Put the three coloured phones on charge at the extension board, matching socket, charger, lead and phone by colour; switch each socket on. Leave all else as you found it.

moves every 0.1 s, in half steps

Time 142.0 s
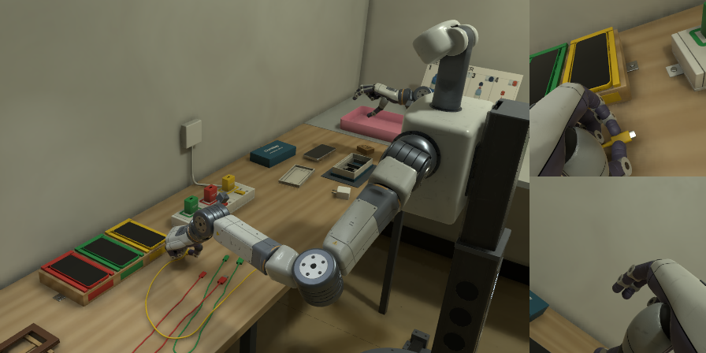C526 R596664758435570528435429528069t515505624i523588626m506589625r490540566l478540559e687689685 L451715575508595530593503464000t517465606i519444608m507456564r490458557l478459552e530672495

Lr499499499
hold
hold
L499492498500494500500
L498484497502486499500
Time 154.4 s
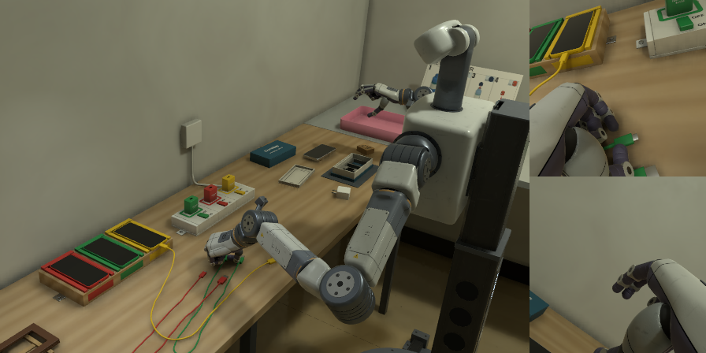C526 R597664758434570528435429528069t515505624i523588626m506589625r490540566l478540559e687689685 L476720577503595531598503480007t517469606i518437608m507456574r490460566l479461560e544677487

L486516505500476500500
L492518503500482500500t500500501
L498514501498488501500
hold
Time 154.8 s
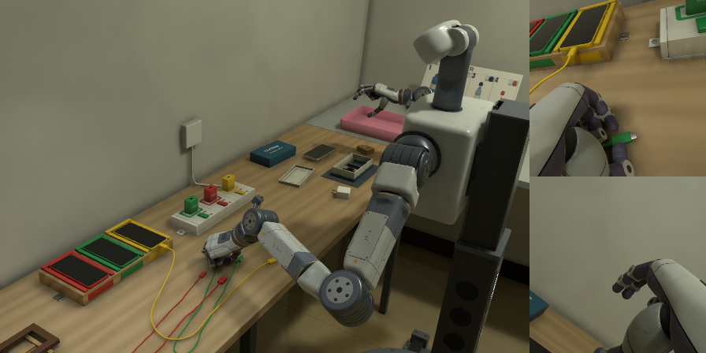C526 R597664758434570528435429528069t515505624i523588626m506589625r490540566l478540559e687689685 L474721578500595531600503491006t518468605i518437608m507456574r490460566l479461560e545682491

L500510500500498500500
Lt500502502
Lt500502503
Li500499500
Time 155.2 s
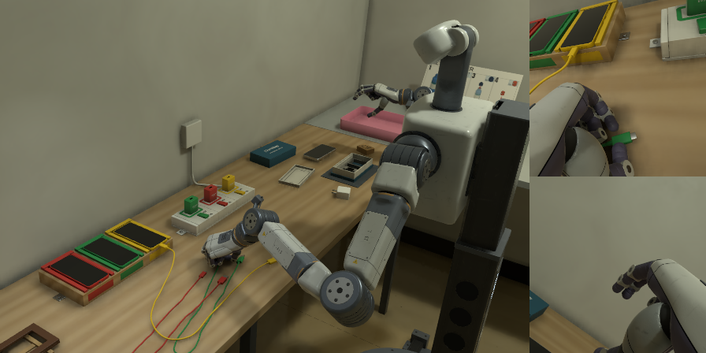C526 R597664758434570528435429528069t515505624i523588626m506589625r490540566l478540559e687689685 L474721578500595531600503491006t518468605i518437608m507456574r490460566l479461560e545683491

hold
Lt500501503i500501500
Lt500496501i500505500
hold
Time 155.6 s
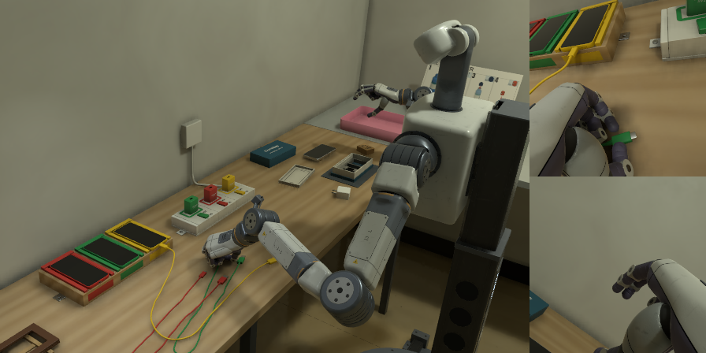C526 R597664758434570528435429528069t515505624i523588626m506589625r490540566l478540559e687689685 L474721578500595531600503491003t518466606i518439608m507456574r490460566l479461560e545683491

Li501505500
Li501505500
Lt499503501i500501500
Lt500499499i500503498m500500499r500500498l500500499
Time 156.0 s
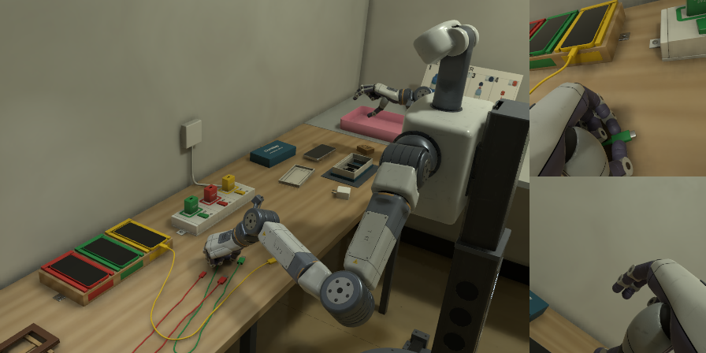C526 R597664758434570528435429528069t515505624i523588626m506589625r490540566l478540559e688689685 L474721578499595531600504491001t518466605i519442608m507456574r490460566l479461560e545683491

Lm500500497r500500497l500500498
Lt500497500i501504499l500500498
Lm500500498r500499498l500500498
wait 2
L500508500
L500506500
L500502500
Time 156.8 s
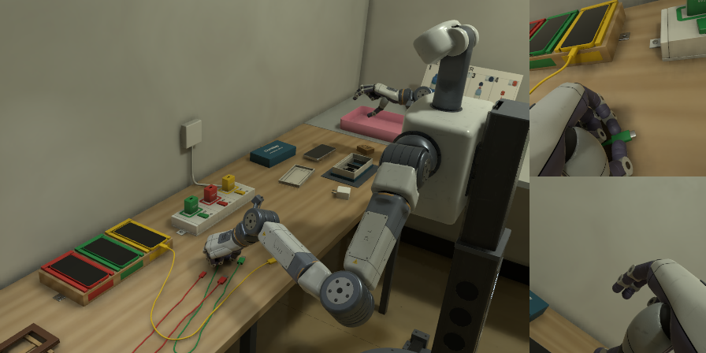C526 R597664758434570528435429528069t515505624i523588626m506589625r490540566l478540559e688689685 L474721578499595531600504491001t518465605i519443608m507456571r490459563l478461557e545683491

L500496500
L500490500
L500484500t500496498i500504498m500500499r500500499
L499480498t500494498i500504498m500500498r500500498l501499499
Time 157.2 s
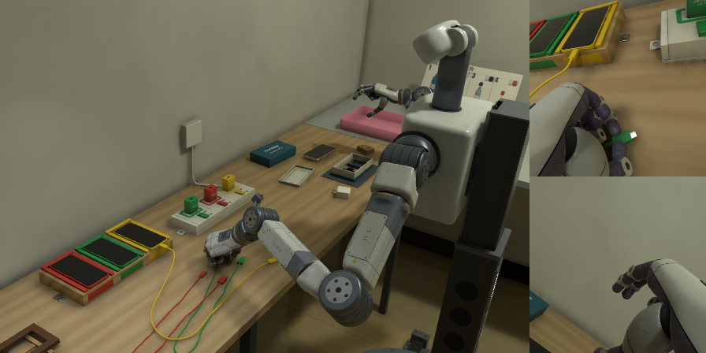C526 R596664758435570528435429528069t515505624i523588626m506589625r490540566l478540559e688689685 L474719578500595531600503491001t518466606i519444608m507456571r490459563l478461557e545682491

L499478498t501493497i501505497m500500497r500500497l501499498
L500480500i501506497m500500497l501499498
L500486500t501492496m500500497r500500497l500500498
Lm500500497l500500498
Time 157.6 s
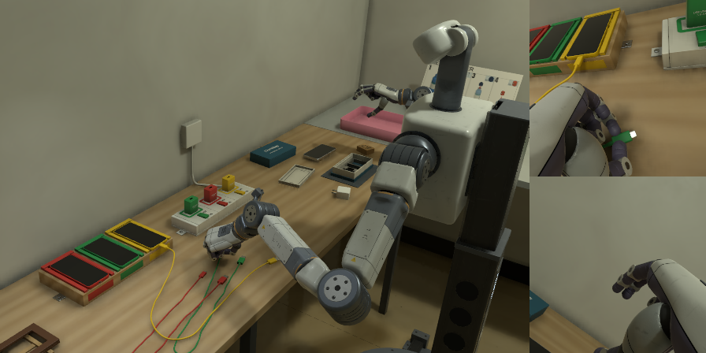C526 R596664758435570528435429528069t515505624i523588626m506589625r490540566l478540559e687689685 L474716578500595531600503491001t518466607i519444608m507456567r490459560l479459554e544681490

L500498500
Lm500500497r500499498l500499498
hold
L499498498
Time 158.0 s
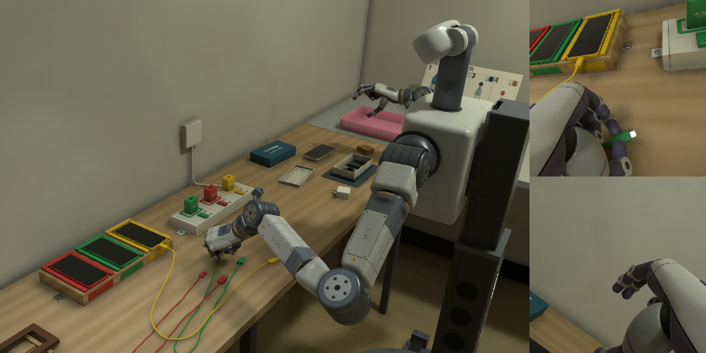C526 R596664758435570528435429528069t515505624i523588626m506589625r490540566l478540559e687689685 L474715578500595531600503491001t518465607i519444608m507456564r490458557l478459552e544681490

L495486496500496500500m500499499r500499499
L487474490502490499500
L476466481502480496500e484490502
L464470472501472494500
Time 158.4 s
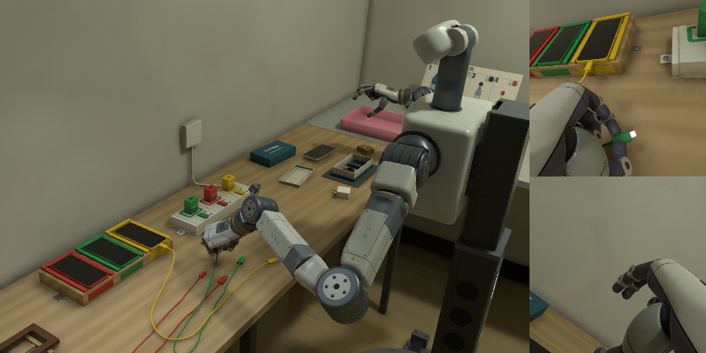C526 R596664758435570528435429528069t515505624i523588626m506589625r490540566l478540559e687689685 L472711576499595532600502497001t518465607i519444608m507455563r490457556l478459551e542680491

L453476465502464493500
L447482463502462493500
L444486459502462493500
L441490459502462493500
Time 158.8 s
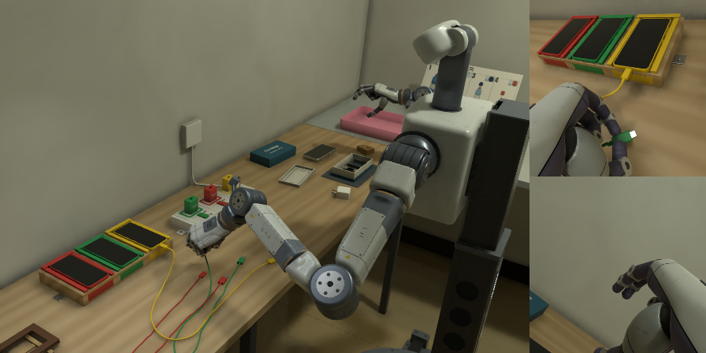C526 R596664758435570528435429528069t515505624i523588626m506589625r490540566l478540559e688689685 L462707569495594533597497522001t518465607i519444608m507455563r490457556l478459551e538680494

L443494461502460493500
L441496462502460493500
L439498463504462495500
L439502463504462495500
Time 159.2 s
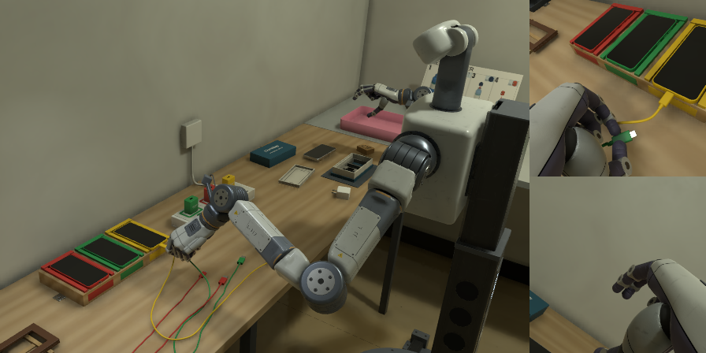C526 R596664758435570528435429528069t515505624i523588626m506589625r490540566l478540559e688689685 L450706561491594533588492547001t518465607i519444608m507455563r490457556l478459551e533682500

L438504464502462493500
L437506467502462493500
L436508468502460493500t502492495i501505498
L436510471501460494500
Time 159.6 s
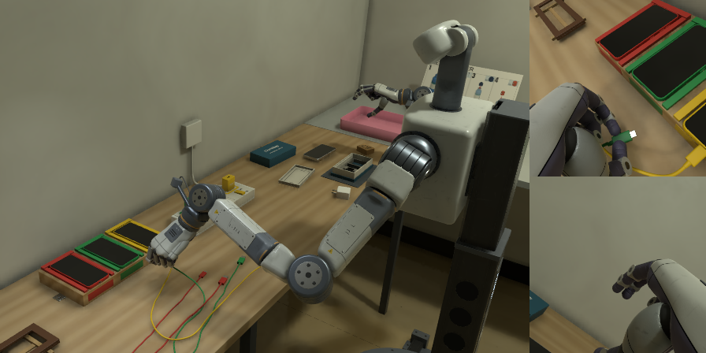C526 R596664758435570528435429528069t515505624i523588626m506589625r490540566l478540559e688689685 L437707554487594532572487568001t518465606i518444608m507455563r490457556l478459551e527683509

L436514478501464494500t502491495i501506498
L442516486502468496500i501506497
L455516497502476496500t501490494i501508496
L467514503500484497500t502489493i502509495
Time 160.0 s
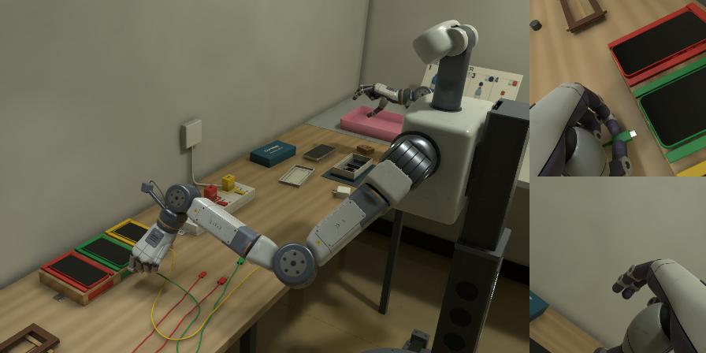C526 R596664758435570528435429528069t515505624i523588626m506589625r490540566l478540559e688689685 L425710551484594530555483582001t518465606i518443608m507455563r490457556l478459551e519682519

Lt501492496i501506498r499499499l500499499
L494502502
Li501506497
L500500500
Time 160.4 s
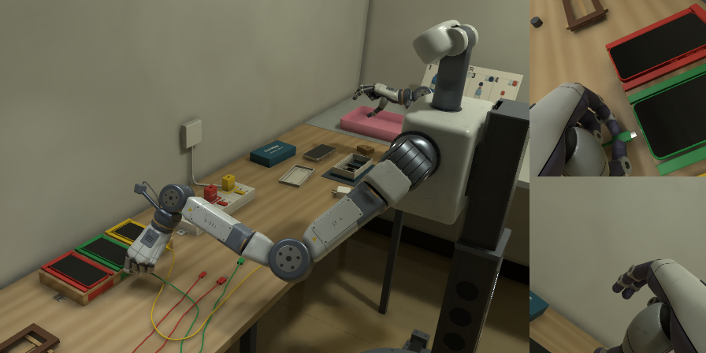C526 R596664758435570528435429528069t515505624i523588626m506589625r490540566l478540559e688689685 L423711552483594530552483584001t518465606i519443609m507455563r490457556l478458551e517681522

hold
L500502500497500502500
L501500502495498506500
L500500503490496510500
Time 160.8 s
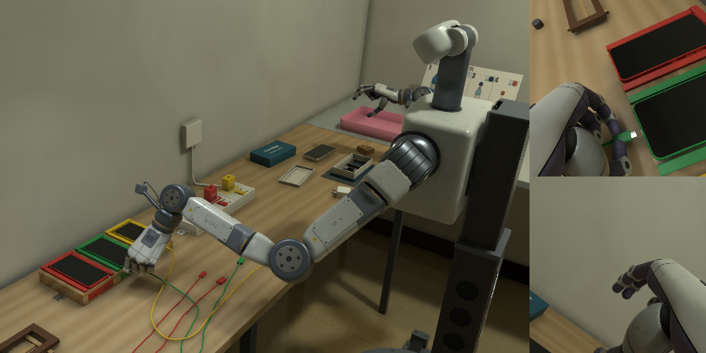C526 R596664758435570528435429528069t515505624i523588626m506589625r490540566l478540559e688689685 L423711552481594528552485584001t518465606i519443609m507455563r489457556l478458551e518682522

L500500503487494510500e502500499
L498502504487496510500
L495500504492496506500
L496500505495498504500
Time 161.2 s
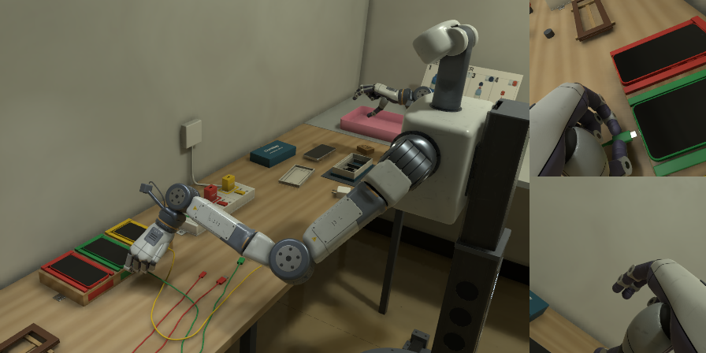C526 R596664758435570528435429528069t515505624i523588626m506589625r490540566l478540559e687689685 L422711552475595520550495586001t518465606i519443609m507455563r489457556l478458551e518682522

hold
L500500500
hold
hold
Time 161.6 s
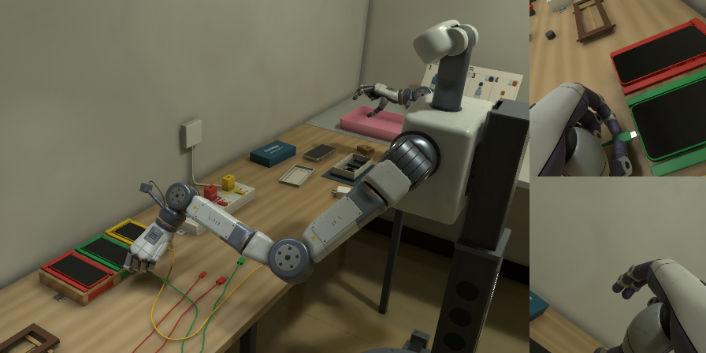C526 R596664758435570528435429528069t515505624i523588626m506589625r490540566l478540559e687689685 L422711552474595519550496587001t518465606i519443609m507455563r489457556l478458551e518682523

L500500500503498498500
L498500501504496495500
L497500502
L494500502
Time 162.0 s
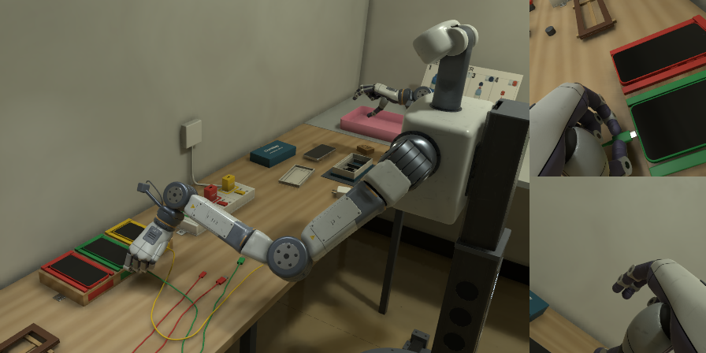C526 R596664758435570528435429528069t515505624i523588626m506589625r490540566l478540559e687689685 L422711553476595520548493587001t518465606i519443609m507455563r489457556l478458551e517681524

L494500502
L494500502
L495500504t503491495
Lt503490494i501508495
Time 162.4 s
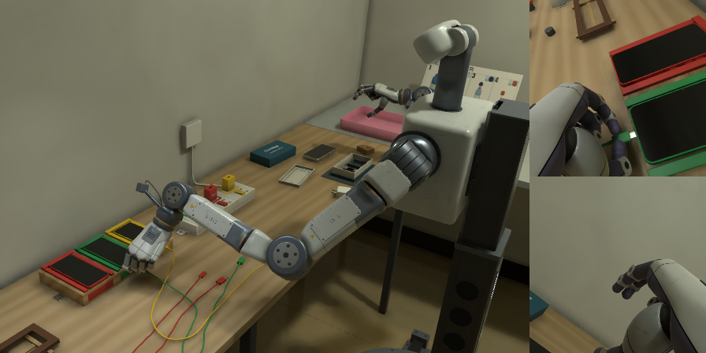C526 R596664758434570528435429528069t515505624i523588626m506589625r490540566l478540559e687689685 L421711553476595520548494588001t517465606i519443609m507455563r489457556l478458551e516681525

Lt503489494i501509495
Lt504487493i502511494
Lt504486492i503512493
Lt504485491i503513492
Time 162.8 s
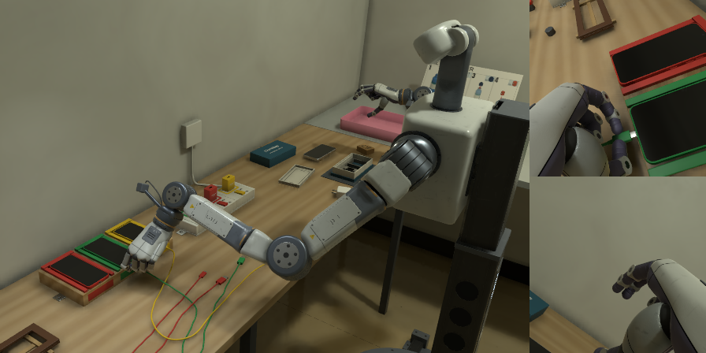C526 R597664758434570528435429528069t515505624i523588626m506589625r490540566l478540559e687689685 L422711553476595520548494588000t518465606i524443609m507455563r489457556l478458551e516681525

L496500505i500514491
hold
Lt502489494i502511493
Lt502491495i502509494
